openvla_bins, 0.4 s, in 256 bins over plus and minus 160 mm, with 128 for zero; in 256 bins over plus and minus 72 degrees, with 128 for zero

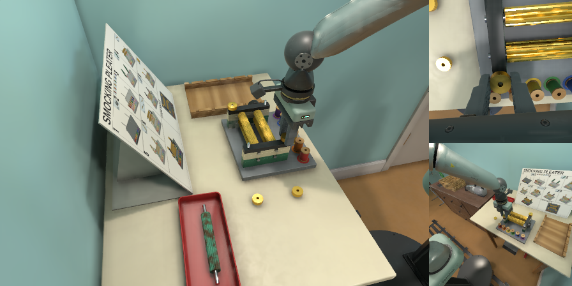R 176 -17 738, 1 71 71, -23 -69 69, 24. Camera 612, -1 -71 -71

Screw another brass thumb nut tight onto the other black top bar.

128 129 129 129 192 193 0
